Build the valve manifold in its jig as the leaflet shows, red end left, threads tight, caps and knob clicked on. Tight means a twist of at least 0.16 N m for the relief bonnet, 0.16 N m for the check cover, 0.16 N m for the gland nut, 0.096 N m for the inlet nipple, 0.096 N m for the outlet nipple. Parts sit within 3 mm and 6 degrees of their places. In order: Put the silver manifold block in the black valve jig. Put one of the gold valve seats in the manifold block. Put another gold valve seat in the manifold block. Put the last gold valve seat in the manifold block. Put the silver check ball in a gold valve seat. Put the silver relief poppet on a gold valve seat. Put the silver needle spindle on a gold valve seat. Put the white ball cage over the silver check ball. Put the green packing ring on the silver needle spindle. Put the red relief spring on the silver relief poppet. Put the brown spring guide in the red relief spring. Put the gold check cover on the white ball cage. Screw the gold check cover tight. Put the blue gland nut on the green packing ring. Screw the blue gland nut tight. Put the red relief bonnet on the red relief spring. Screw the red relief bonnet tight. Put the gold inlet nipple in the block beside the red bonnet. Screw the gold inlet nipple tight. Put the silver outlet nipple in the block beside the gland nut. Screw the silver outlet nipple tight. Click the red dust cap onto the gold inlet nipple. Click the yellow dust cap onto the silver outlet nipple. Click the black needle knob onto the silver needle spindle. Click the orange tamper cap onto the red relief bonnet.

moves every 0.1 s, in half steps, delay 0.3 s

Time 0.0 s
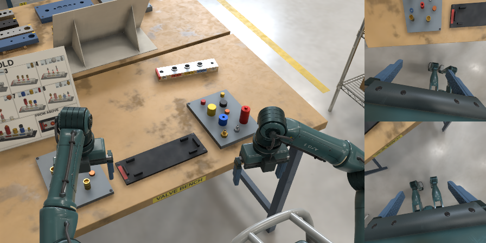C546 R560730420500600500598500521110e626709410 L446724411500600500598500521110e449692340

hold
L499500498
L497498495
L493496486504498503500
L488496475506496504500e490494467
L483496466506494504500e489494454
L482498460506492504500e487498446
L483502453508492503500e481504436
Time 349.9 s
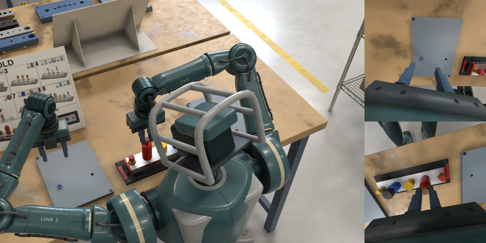C546 R481757475500600500412500452018e550693503 L413752454499600500596501529051e396724385

R502516499
hold
hold
hold
hold
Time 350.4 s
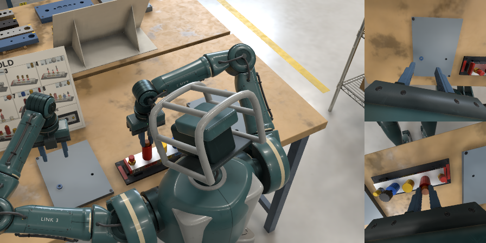C546 R481758475499600500412499452018e550693503 L413752454499600500596501529051e396724385

R502512499
R502506499
R502502499
R502500499
R502498499
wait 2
R502498499499500498514
hold
R500498500
hold
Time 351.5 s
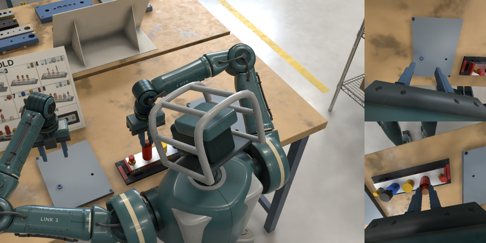C546 R481758475499600500412500452018e550694503 L413752454499600500596501529051e396724385

hold
hold
R500496500
R500488500
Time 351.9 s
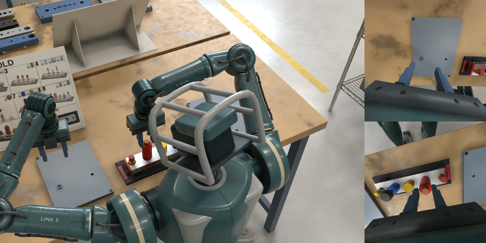C546 R481758475500600500412500452032e550694503 L413752454499600500596501529051e396724385

R501466502
R506446504
R525434514
R543432528500500500538
R561440537
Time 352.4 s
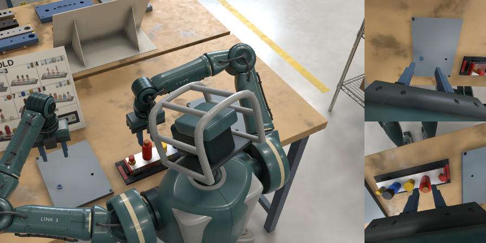C546 R482753475500600500412500452032e552692502 L413752454499600500596501529051e396724385

R570452543
R577464547
R580474550e585508509
R582482549
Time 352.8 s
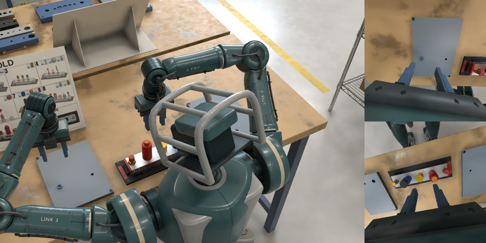C546 R492739481500600500412500452049e566690504 L413752454499600500596501529051e396724385

R583488550
R581494551
R578500549
R570510541
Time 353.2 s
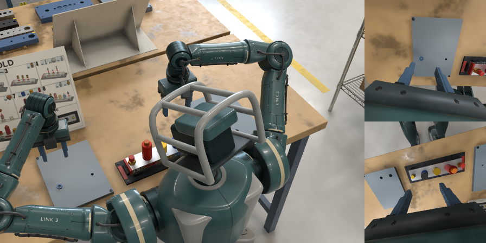C546 R510734492500600500412500452070e584694506 L413752454499600500596501529051e396724385

R557518534
R538522523
R520522513
R507514505
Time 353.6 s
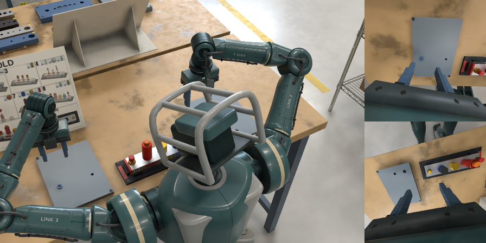C546 R527735502500600500412500452070e599701507 L413752454499600500596501529051e396724385

R504508503
hold
hold
hold
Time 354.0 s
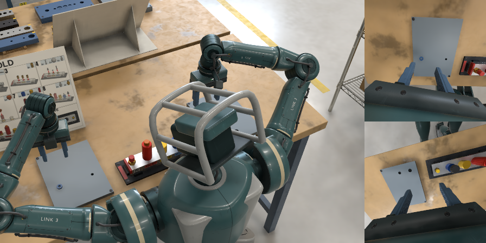C546 R530739504500600500412500452070e601704507 L413752454499600500596501529051e396724385

hold
hold
hold
hold
